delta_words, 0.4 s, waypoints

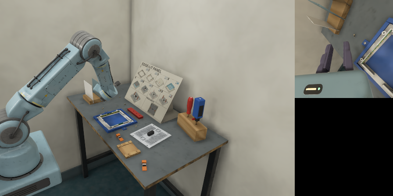R -236 549 1168, -25 52 82, 83 54 -9, 26. Base. Camera 1481, 2 43 90, 100 -4 0

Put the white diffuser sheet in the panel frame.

R left 33 down 17 away 42 tipaway 16 ccw 16 tipright 10 B500500500
